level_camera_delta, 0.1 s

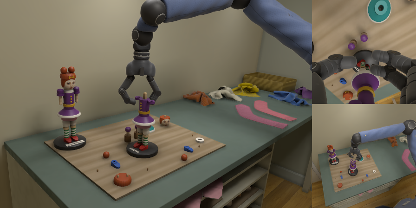R -45 325 1032, 0 100 -1, 99 0 14, 25, tips 0 -25 158, 15 23 160, -15 23 160. Camera 488, 2 30 95, 100 -6 0

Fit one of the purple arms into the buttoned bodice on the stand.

R497546517500519501501t500500500i500500500m500500500
